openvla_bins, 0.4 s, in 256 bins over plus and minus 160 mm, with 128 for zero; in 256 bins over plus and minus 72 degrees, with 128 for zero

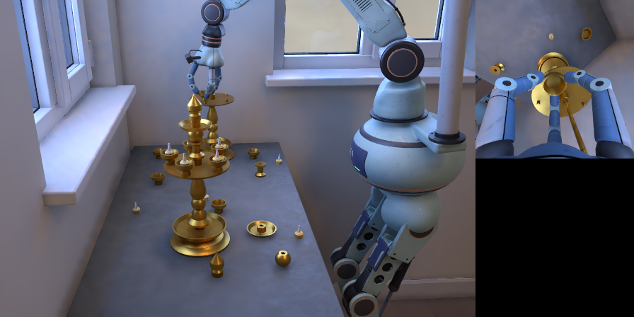R -105 -215 1534, -16 90 41, -31 -44 84, 37, tips 0 -27 146, 22 13 146, -23 13 146. Base. Camera 648, -1 -92 -39

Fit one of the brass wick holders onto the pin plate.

129 134 131 128 128 128 40 128 128 128 128 128 128 128 128 128 128 128 128
